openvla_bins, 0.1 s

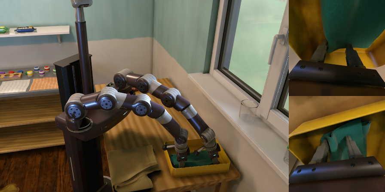R 204 380 1460, 6 78 62, -11 -61 79, 49. L 402 366 1483, 33 72 61, -14 -60 79, 52. Base. Camera 1074, 1 -87 -49

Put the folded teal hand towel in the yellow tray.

128 128 128 128 128 128 134 128 128 128 128 128 128 145 128 128 128
